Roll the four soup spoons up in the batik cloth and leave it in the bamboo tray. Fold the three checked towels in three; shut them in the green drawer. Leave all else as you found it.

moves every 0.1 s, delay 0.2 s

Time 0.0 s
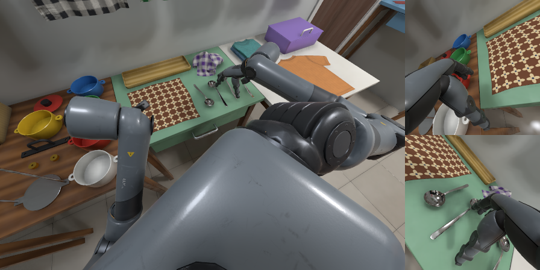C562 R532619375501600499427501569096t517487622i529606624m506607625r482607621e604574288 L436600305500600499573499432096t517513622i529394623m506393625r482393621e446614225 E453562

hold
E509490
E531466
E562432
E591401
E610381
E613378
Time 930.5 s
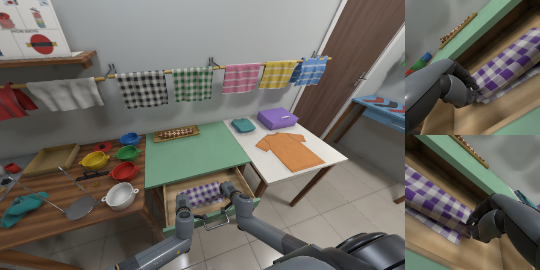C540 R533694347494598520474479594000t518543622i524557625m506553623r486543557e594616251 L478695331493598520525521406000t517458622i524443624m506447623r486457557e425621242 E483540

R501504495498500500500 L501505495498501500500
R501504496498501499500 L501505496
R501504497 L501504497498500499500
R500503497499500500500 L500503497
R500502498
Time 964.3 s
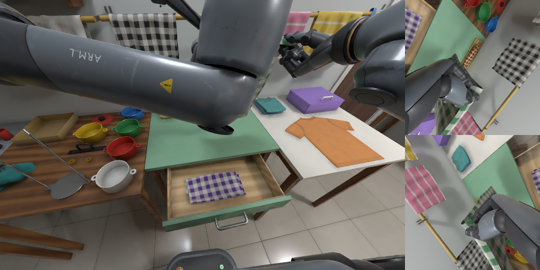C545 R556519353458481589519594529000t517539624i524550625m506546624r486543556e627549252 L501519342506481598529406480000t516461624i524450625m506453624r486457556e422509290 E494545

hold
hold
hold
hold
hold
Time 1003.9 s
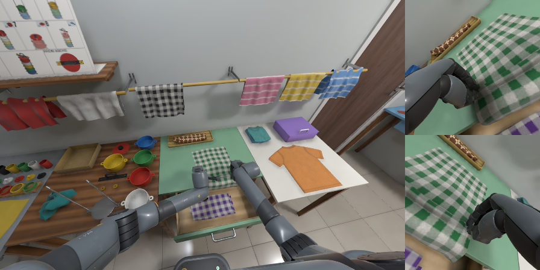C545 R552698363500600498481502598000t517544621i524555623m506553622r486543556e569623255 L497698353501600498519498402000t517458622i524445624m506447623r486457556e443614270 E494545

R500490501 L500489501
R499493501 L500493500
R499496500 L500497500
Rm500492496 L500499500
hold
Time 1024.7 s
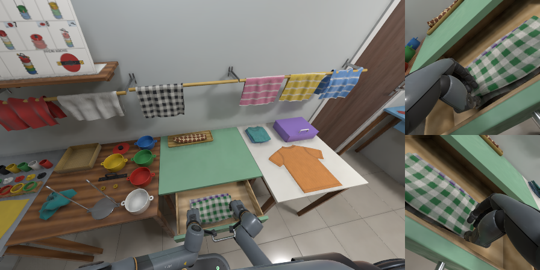C545 R547723311500600500481500598018t517530624i525564625m506564625r487540567e568623218 L491723301500600500519500402018t517470623i525436625m506436625r487460566e431624242 E494545

R499485501 L499485501
R499481501t500499500i500501500m500501500 L499482502t500501500i500499500m500499500
R500479502501500501500 L499480501501500500500
R501479503502500501500t500498500i500502500m500502500 L499480502502500501500t500502500i500498500m500498500
R500480505502500500500m500502500 L498480504502500501500i500498500
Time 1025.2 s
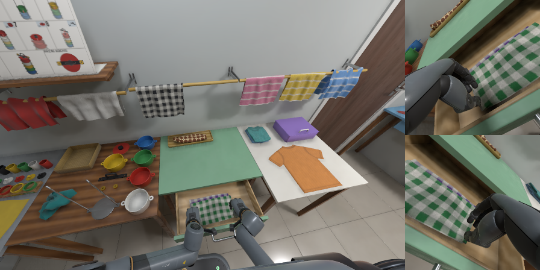C545 R546717312500600500481500598018t517529624i525564625m506564625r487540567e572621216 L491717302500600500519500402018t517471623i525436625m506436625r487460566e427623242 E494545

R500480506502500500500t500498500i500502500m500502500 L497480505503500500500t500503500i500497500m500498500
R501481507503500501500t500498500 L496481507503500500500i500498500
R502481508503500501500t500498500i500502500m500502500 L496482508503500501500t500502500i500498500m500498500e491496504
R502482510503500500500t500498500i500502500m500502500 L496482508503500501500
R501483511503500500500t500498500i500502500m500502500 L495483509t500502500i500498500m500498500
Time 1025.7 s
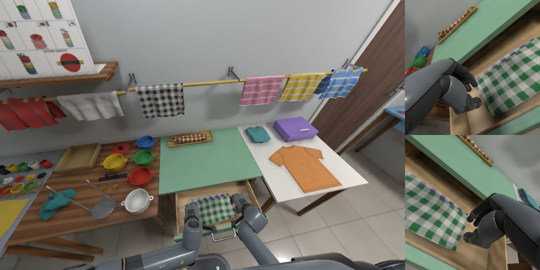C545 R546706315499600505481495598024t517527624i525567625m506567625r487540567e576619213 L490706304500600505519505402025t517474623i525433625m506433625r487460566e422622241 E494545

R502484511502500501500 L494485509502500500500
R502486510502500501500t500498500i500501500m500501500 L495487508502500501500m500498500
R501490507i500501500m500501500 L496491506502500501500
R501494505501500500500 L498494505
R500497503 L499496503
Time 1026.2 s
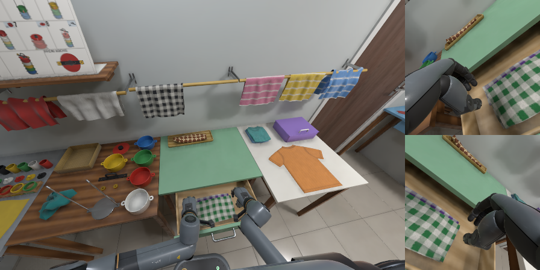C545 R547697320498600509481491598029t517524624i526569625m506569625r487540567e579618214 L487697309498600509518509402029t517476623i526430625m506430625r487460566e418620242 E494545

hold
hold
hold
R498500500500498498500 L496499502501502503500
R495499500500495496500 L492497505501504506500
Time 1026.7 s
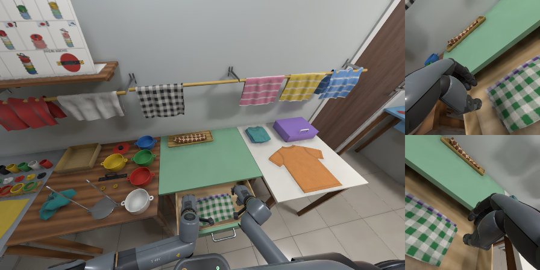C545 R547695322498599510481490598030t516523624i526570625m506570625r487540567e580618214 L486695310498599510518510402030t517476623i526430625m506430625r487460566e417619243 E494545

R492499501500491494500 L488494508502507509500
R490498502501489492500 L486492510502509512500
R489498503501488492500 L485492511502510513500
R490498503500489492500 L484491511502510513500e490491514
R490498503500489491500 L484491510502510513500e489490514
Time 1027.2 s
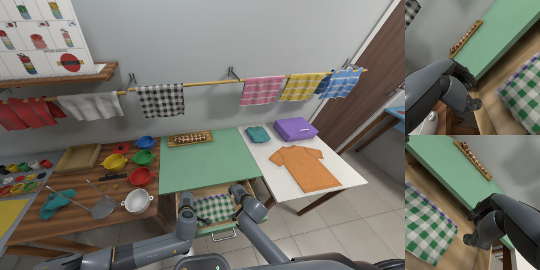C545 R544695322507599511467492594030t516523624i526570625m506570625r487540567e582618217 L481693314484598514505515401030t517476623i526430625m506430625r487460566e414618245 E494545

R490498503501488491500 L484491511502510514500
R491498504501488491500 L484491511502509514500
R492498505501488491500 L484490511502508514500
R493497505502488491500 L485490511501509514500
R492497505502488491500 L484490512501509514500
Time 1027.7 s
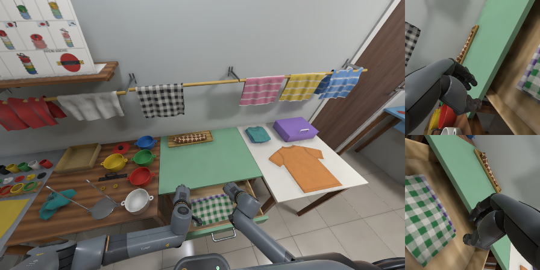C545 R540694325521597515446498584030t516523624i526570625m506570625r487540567e587618225 L471687321463590523483517403030t517476623i526430625m506430625r487460566e409613252 E494545

R492497506502488490500 L484490512502508514500
R493497507502488490500 L484489511502508514500
R493497507502488490500 L485489511501508515500
R493497507503488490500 L486489512501508515500e494489512
R494496508504489490500 L485490511501508515500e494489512
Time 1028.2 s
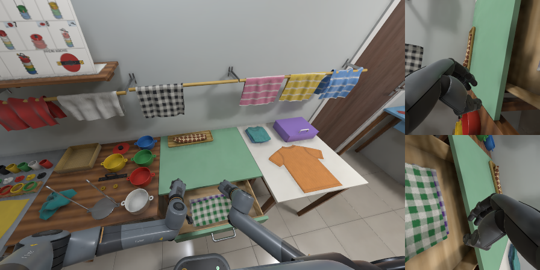C545 R537692328534591526429507570030t516523624i526570625m506570625r487540567e590618233 L462681327445577532463512408030t517476623i526430625m506430625r487460566e405608256 E494545

R494496509504489489500 L485489511501507515500e494490510
R494496510503488489500 L486489511501507515500
R494495510503488489500 L486489511501507515500
R494495511504489489500 L486489511502507515500
R494495511504489489500 L486489511501507515500
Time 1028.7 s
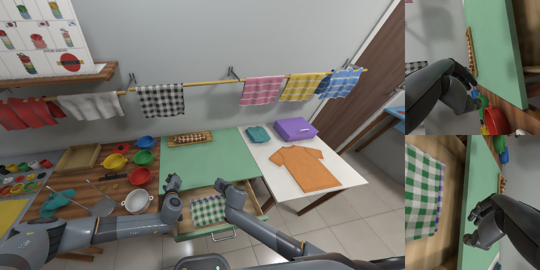C545 R534689334544580540418519554030t516523624i526570625m506570625r487540567e591617242 L454675334431558543448501415030t517476623i526430625m506430625r487460566e402603262 E494545

R494495511504489489500 L487489510501506515500
R494495511505489488500 L488489510501506515500
R494494512506490488500 L488489510501506515500
R494494513506490489500 L488489511500505515500e497489509
R493494513505489489500 L489490510500505515500e498489509
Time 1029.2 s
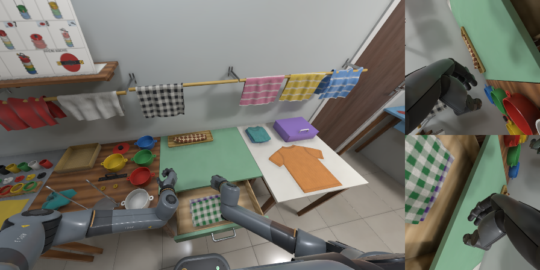C545 R531686341551565556414534538030t516523624i526570625m506570625r487540567e591617251 L446668340424536553439486422030t517476623i526430625m506430625r487460566e400598266 E494545

R493494513505489488500 L489490510501505515500
R493493513506490488500 L489490509501505515500
R494492513506491488500 L489490509501505515500
R493492513506491488500 L490490509500505515500
R492492514506491488500 L491490509500504515500
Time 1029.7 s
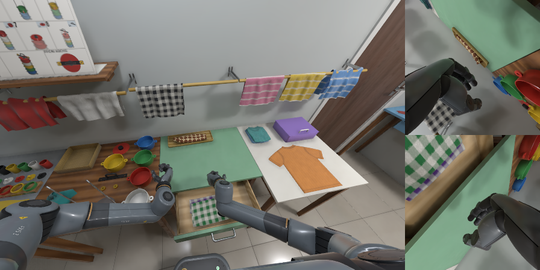C545 R528682349551547572417550526030t516523624i526570625m506570625r487540567e589616259 L440662346422514561438470428030t517476623i526430625m506430625r487460566e398593269 E494545

R492492514507491488500 L491490509501504515500
R492492514507491488500 L491491509501504516500
R492491513507491488500 L492491509500504516500e500492508
R491490513507491487500 L492491508500504515500
R491490513507492487500e493495516 L492491508501503515500
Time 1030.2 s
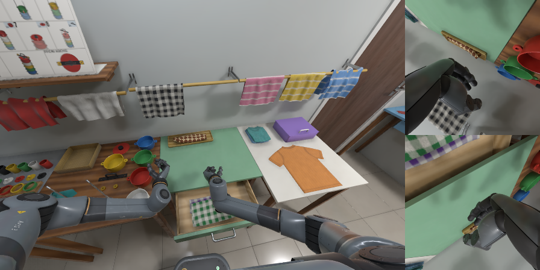C545 R524677357546526585427565520030t516523624i526570625m506570625r487540567e585615266 L435656351427491568443452433030t517476623i526430625m506430625r487460566e398590272 E494545

R490490513507492488500e493495516 L493492508501503515500
R490490513507493488500 L494492508500503515500
R490490513508493487500 L494492508500502515500
R489489513508493487500 L494492507500502515500
R488489512508493487500 L494493507500503515500
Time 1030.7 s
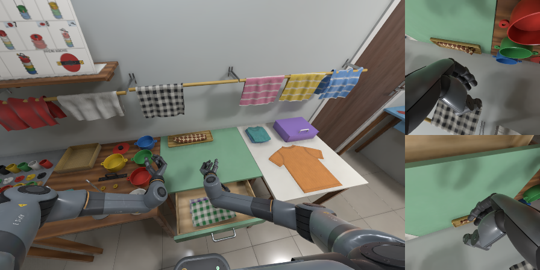C545 R518670365536504593442579520030t516523624i526570625m506570625r487540567e581613274 L431650356437471572455438436030t517476623i526430625m506430625r487460566e398586275 E494545

R487488511508493488500 L494493507501503515500
R487488511508493488500 L495493507501502515500
R488489510509493487500 L496494507500502515500
R487488510509494487500 L497494507500502515500e503494507
R486488509509494488500 L497495506501501515500
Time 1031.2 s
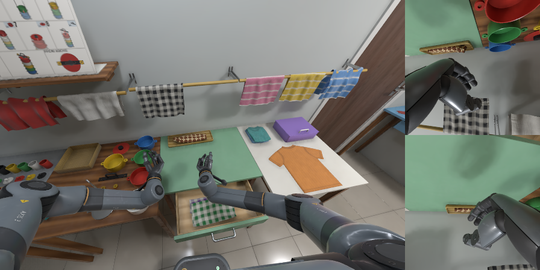C545 R511663372522482596459587526030t516523624i526570625m506570625r487540567e576611280 L429646360451454574471428437030t517476623i526430625m506430625r487460566e398584277 E494545

R486488509510495488500 L497494507501501515500
R485488508510495487500 L496495506500501515500
R484487507509495487500 L496495506500501515500
R484487506509495488500 L497496505501501515500
R485487506510495488500 L498496506501501515500
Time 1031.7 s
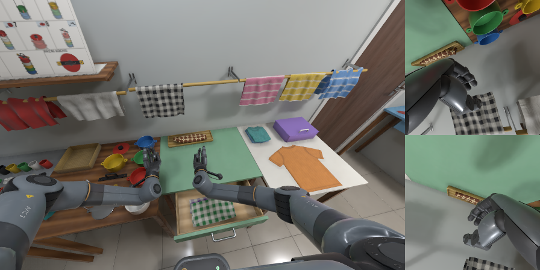C545 R503655377505461592478589539030t516523624i526570625m506570625r487540567e569609285 L428643363468442575491423437030t517476623i526430625m506430625r487460566e400583280 E494545

R484488504510495488500 L498497506500501515500
R484488504510496488500 L498497505500500514500
R483489503511496488500 L498497505501500514500
R482488502511496488500 L498497506501500515500
R482488501511497488500 L498498505500500515500e505498506
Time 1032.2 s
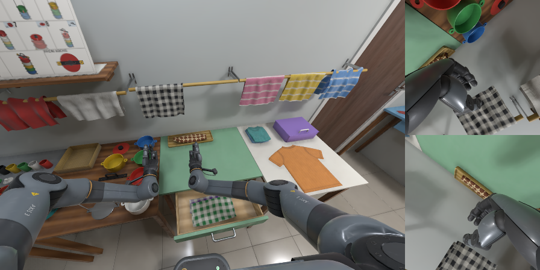C545 R493648379487446583494584554030t516523624i526570625m506570625r487540567e562607289 L427641366487435575512424436030t517476623i526430625m506430625r487460566e401583282 E494545

R483489502511497488500 L498498505500500514500
R484490501510497489500 L499498505501500513500
R485490500509497490500 L500498504501500512500
R488493499506498493500 L500499502500500510500
R492495499504499495500 L499499501500500506500
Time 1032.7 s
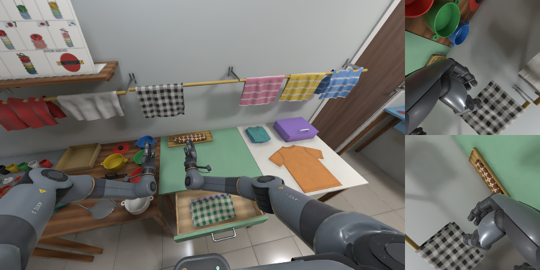C545 R483641380468435569507571570030t516523624i526570625m506570625r487540567e553606292 L427639369505433574531431435030t517476623i526430625m506430625r487460566e404582284 E494545

R496498499 L500499501500500503500
hold
L500500500
hold
hold
hold
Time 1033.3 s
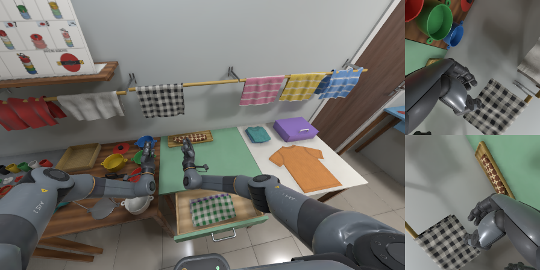C545 R480639380463434565511567574030t516523624i526570625m506570625r487540567e550605292 L427639370511434574537433435030t517476623i526430625m506430625r487460566e404582284 E494545

R500499500
hold
Re503501503 Le499501501
hold
R500499500e506505504 Le496501500
R500498500501500500500e508507504 Le495502500
Re509509504 Le494503500
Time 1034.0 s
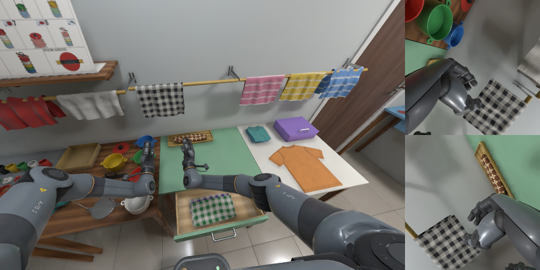C545 R480638380463434566511567573030t516523624i526570625m506570625r487540567e551604293 L427638370511434574537433435030t517476623i526430625m506430625r487460566e404581284 E494545

Re509508504 L500498500e494502500
Re510509504 Le494503500
R500499500e511511504 Le493504499
R500499500e511512504 Le493504499
Re511512504 Le493505499
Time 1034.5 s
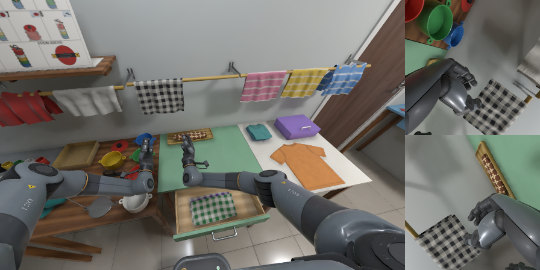C545 R480632380463434565511567574030t516523624i526570625m506570625r487540567e555602295 L427632370510434574537433435030t517476623i526430625m506430625r487460566e401576284 E494545

R501499500e511513504 Le493505498
Re511514504 Le492506498
Re511515504 Le492506497
R500498500501499500500e510515504 Le492507497
Re509514504 Le493506497
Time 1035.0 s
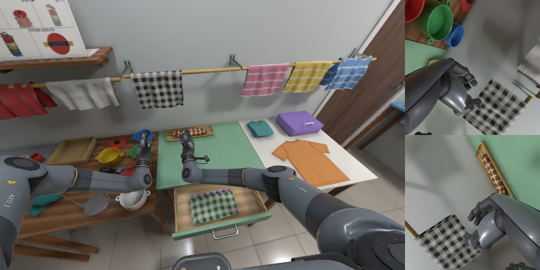C545 R480622380463434565511567574030t516523624i526570625m506570625r487540567e561599298 L427622370511434574537433435030t517476623i526430625m506430625r487460566e397569284 E494545

Re508514503 L500500499e493506497
Re507515503 L500500499e494507496
Re507515503 Le494507496
Re507515503 Le494508495
Re506515503 Le494508495
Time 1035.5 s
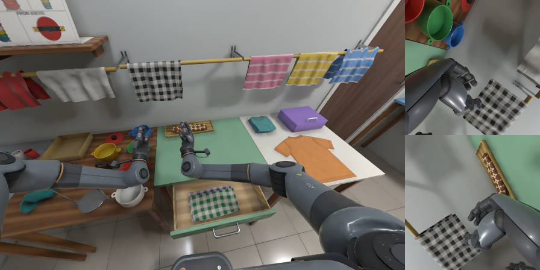C545 R480610380463434565510566574030t516523624i526570625m506570625r487540567e566596299 L427610370511434574537433435030t517476623i526430625m506430625r487460566e392561282 E494545

R501499500e506514503 Le494508495
R501499500e506514503 Le495508495
Re505514503 Le495509495
Re504514503 L500500499e495509494
Re504514503 Le496509494
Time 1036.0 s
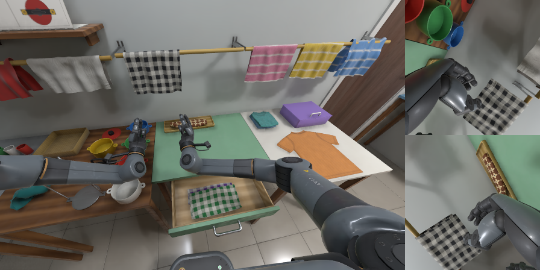C545 R480599380463434565510567574030t516523624i526570625m506570625r487540567e569593301 L427599370511434574537433435030t517476623i526430625m506430625r487460566e389554279 E494545

Re504514503 L499500500e496509494
Re504514503 Le496509494
Re504514503 Le496509494
Re503513503 Le497509494
R500500500e502511502 L501500500e497508495
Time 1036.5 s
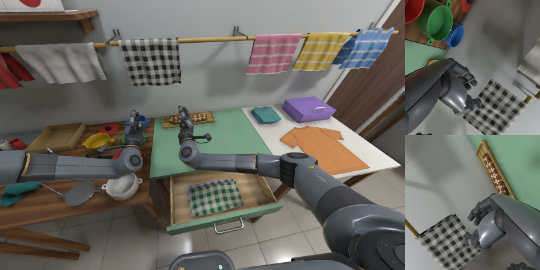C545 R480588380463434565511566574030t516523624i526570625m506570625r487540567e571590303 L427588370511434574537433435030t517476623i526430625m506430625r487460566e387547275 E494545

Re502508501 Le498507496
Re502506501 Le499505497
Re501506501 Le499504498
hold
R500501499e501503501 L500501499e499503499
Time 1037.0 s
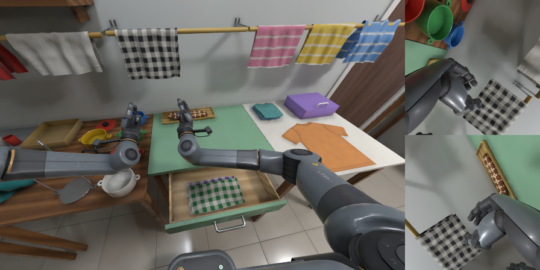C545 R480580380463434565511567574030t516523624i526570625m506570625r487540567e573587304 L427580370511434574537433435030t517476623i526430625m506430625r487460566e385543273 E494545

Re501503501 Le500503499
R500501500
hold
hold
hold
